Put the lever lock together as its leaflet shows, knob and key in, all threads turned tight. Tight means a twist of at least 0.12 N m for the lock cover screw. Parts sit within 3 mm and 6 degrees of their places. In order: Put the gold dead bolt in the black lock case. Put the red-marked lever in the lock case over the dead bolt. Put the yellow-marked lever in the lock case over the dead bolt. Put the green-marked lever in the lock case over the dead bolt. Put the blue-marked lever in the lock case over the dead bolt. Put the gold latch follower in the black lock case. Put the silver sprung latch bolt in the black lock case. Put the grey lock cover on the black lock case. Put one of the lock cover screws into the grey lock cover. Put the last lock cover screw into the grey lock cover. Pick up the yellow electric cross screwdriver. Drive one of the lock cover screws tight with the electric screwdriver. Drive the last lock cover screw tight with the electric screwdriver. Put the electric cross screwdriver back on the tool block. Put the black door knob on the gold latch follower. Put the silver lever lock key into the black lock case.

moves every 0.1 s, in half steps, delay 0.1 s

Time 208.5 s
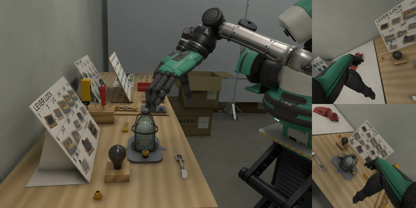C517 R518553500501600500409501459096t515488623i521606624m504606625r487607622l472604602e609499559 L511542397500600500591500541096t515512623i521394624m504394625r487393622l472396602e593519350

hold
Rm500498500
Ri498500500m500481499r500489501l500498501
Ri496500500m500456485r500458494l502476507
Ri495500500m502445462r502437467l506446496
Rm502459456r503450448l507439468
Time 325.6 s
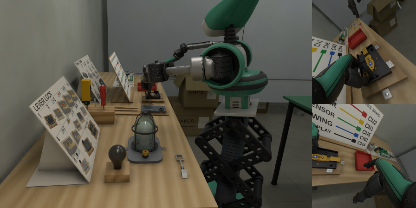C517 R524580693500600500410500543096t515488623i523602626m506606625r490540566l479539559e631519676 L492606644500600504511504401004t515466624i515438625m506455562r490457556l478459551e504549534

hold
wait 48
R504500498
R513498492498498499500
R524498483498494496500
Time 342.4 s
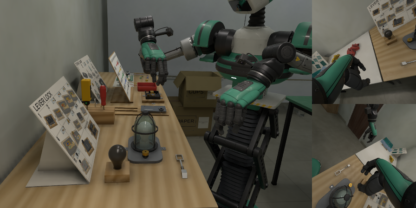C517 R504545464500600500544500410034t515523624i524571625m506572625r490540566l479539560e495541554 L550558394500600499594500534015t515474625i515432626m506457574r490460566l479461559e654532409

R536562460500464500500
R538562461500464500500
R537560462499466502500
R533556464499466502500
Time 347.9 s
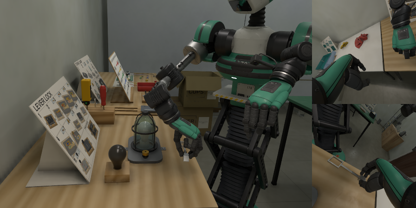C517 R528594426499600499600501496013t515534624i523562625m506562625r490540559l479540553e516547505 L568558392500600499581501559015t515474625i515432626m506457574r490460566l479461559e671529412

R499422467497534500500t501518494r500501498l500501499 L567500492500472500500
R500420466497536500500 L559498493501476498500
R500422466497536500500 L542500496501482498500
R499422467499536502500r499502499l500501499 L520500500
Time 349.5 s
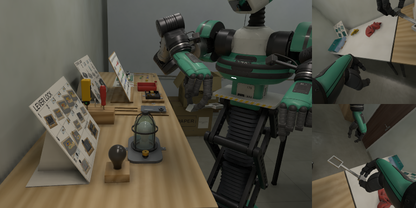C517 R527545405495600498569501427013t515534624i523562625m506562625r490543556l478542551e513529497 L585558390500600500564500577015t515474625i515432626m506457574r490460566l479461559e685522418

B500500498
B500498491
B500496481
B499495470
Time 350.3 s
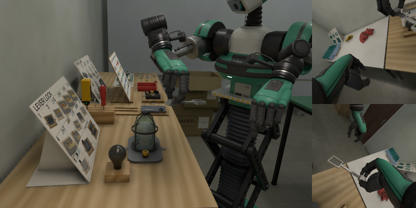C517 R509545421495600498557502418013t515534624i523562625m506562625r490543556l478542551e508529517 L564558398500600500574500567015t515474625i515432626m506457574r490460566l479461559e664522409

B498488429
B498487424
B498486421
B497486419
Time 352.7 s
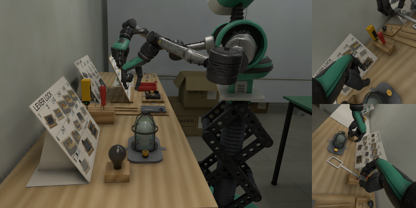C517 R459545559496600503470502405013t514534624i523562625m506562625r490543556l478542551e533529616 L474558501500600500598500482015t515474625i515432626m506457574r490460566l479461559e548522427

B508490426
B509490422
B510489419
B510489418
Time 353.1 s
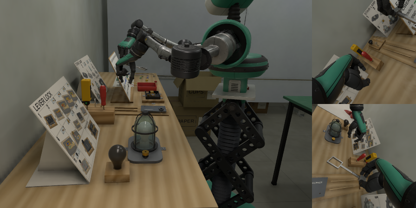C517 R464545598497600504448501415013t514534624i523562625m506562625r490543556l478542551e552529638 L465558538500600500591500458015t515474625i515432626m506457574r490460566l479461559e514522452

B509489419
B509490421
B509490424
B509491428
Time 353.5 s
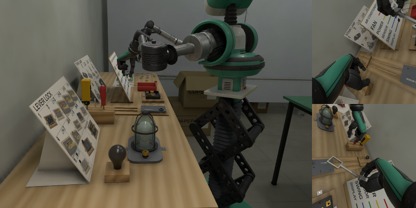C517 R478545634498600504429501430013t514534624i523562625m506562625r490543556l478542551e572529651 L465558576500600500579500438015t515474625i515432626m506457574r490460566l479461559e493522480

B508491434
B507492441
B506493450
B505495459
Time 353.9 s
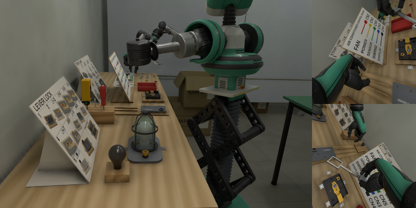C517 R492545657498600505418501443013t514534624i523562625m506562625r490543556l478542551e586529657 L470558602500600500567500426015t515474625i515432626m506457574r490460566l479461559e483522499

B504496469
B502498479
B501499489
hold
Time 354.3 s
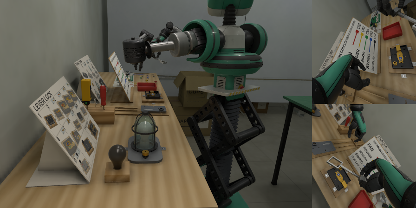C517 R503545669499600505413501451013t514534624i523562625m506562625r490543556l478542551e596529660 L475558617500600500559500419015t515474625i515432626m506457574r490460566l479461559e477522513

Rt501517494m500490496
hold
hold
R492524501500508500500
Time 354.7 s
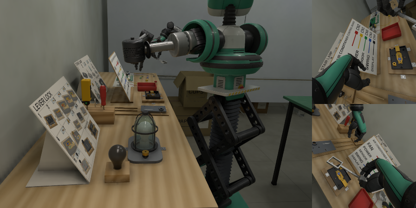C517 R503545669499600505413501452013t514534624i523562625m506562625r490543556l478542551e596529660 L475558617500600500559500419015t515474625i515432626m506457574r490460566l479461559e477522513

R483552503502516501500
R475576504502520501500
R471586506500524503500
R468594507500528503500
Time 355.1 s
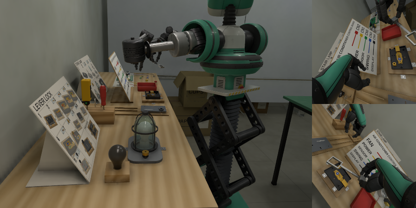C517 R499557670499600506407501462013t514534624i523562625m506562625r490543556l478542551e596536658 L475558617500600500559500419015t515474625i515432626m506457574r490460566l479461559e477522513

R468596507503530502500
R468594507503528502500
R471590506500526503500
R477582505502522501500
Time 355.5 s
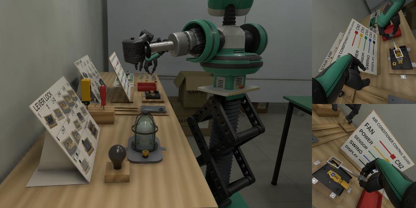C517 R492578671500600507402501482013t514534624i523562625m506562625r490543556l478542551e595543653 L475558617500600500559500419015t515474625i515432626m506457574r490460566l479461559e477522513

R480570503503516502500
R488554503503510502500
R496542502
R500522500
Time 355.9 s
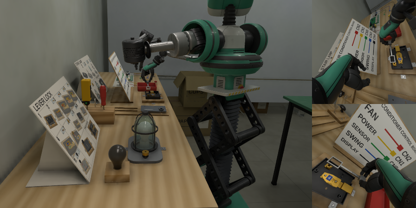C517 R489591672500600508400500492013t514534624i523562625m506562625r490543556l478542551e593546650 L475558617500600500559500419015t515474625i515432626m506457574r490460566l479461559e477522513

hold
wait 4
R502498501
hold
hold
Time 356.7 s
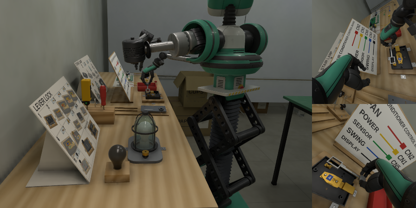C517 R489594672499600508400500492013t514534624i523562625m506562625r490543556l478542551e593547649 L475558617500600500559500419015t515474625i515432626m506457574r490460566l479461559e477522513

hold
R503506495492498501500
R504514491486496502500
R503520492489496502500
R500518497
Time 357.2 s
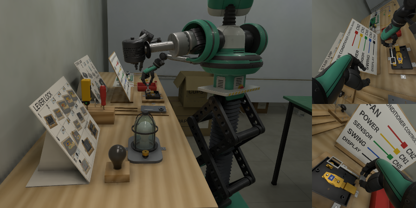C517 R489595671499600503400499491013t514534624i523562625m506562625r490543556l478542551e593547649 L475558617500600500559500419015t515474625i515432626m506457574r490460566l479461559e477522513

R500520500
R500518497
R501512498
hold
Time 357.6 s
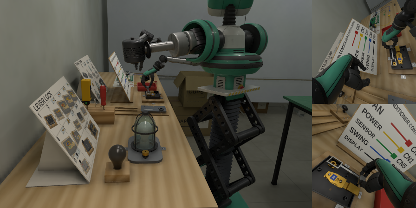C517 R489600671498600501400498490013t514534624i523562625m506562625r490543556l478542551e592548647 L475558617500600500559500419015t515474625i515432626m506457574r490460566l479461559e477522513

hold
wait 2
R499498502
R500500503
R500504500
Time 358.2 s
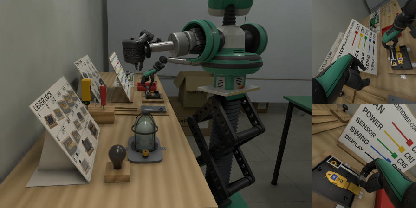C517 R489600671498600501400498490013t514534624i523562625m506562625r490543556l478542551e592548647 L475558617500600500559500419015t515474625i515432626m506457574r490460566l479461559e477522513

R500508500
R500510500
R500508500
R501508498
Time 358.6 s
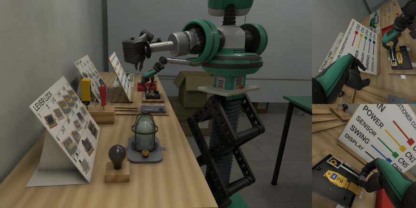C517 R489602671498600501400498490013t514534624i523562625m506562625r490543556l478542551e592549647 L475558617500600500559500419015t515474625i515432626m506457574r490460566l479461559e477522513

R501508498
R500510500e498492503
R500508500e498490506
R502508501e498494506
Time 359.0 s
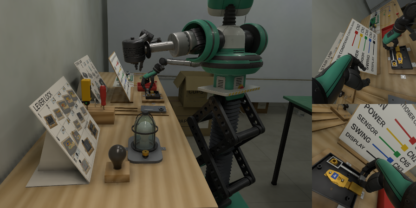C517 R489605671498600501400498490013t514534624i523562625m506562625r490543556l478542551e592548647 L475558617500600500559500419015t515474625i515432626m506457574r490460566l479461559e477522513

Re498498503
R500502500500500500500
hold
hold
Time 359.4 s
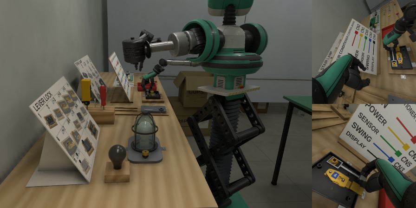C517 R489606671498600501400498490013t514534624i523562625m506562625r490543556l478542551e591547647 L475558617500600500559500419015t515474625i515432626m506457574r490460566l479461559e477522513

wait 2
Rt501509498i500496499m500495498
Rt500501500i500500501m500499500
Rt500499500i500501500m500501500
Rt500499499i500502500m500502500
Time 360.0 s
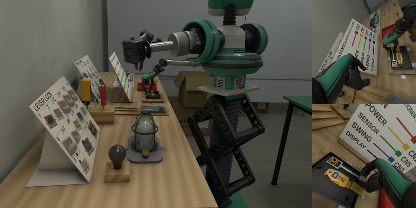C517 R489606671498600501400498490015t514532625i523562626m506562625r490543556l478542551e592547647 L475558617500600500559500419015t515474625i515432626m506457574r490460566l479461559e477522513

Rt500499500i500503500m500503500
Rt500498500i500504500m500503500
Rt500496500i500506500m500505500
Ri500507500
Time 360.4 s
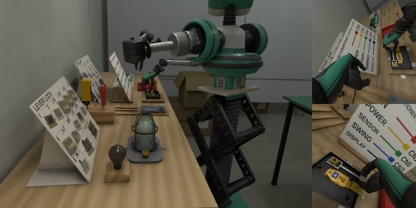C517 R489606671498600501400498490018t514531624i523563625m506565625r490543556l478542551e592547647 L475558617500600500559500419015t515474625i515432626m506457574r490460566l479461559e477522513

Rt500496500i500507501m500502500
Rt500496500i500505501m500499500
R504486501i500499500
R513462499i500497500
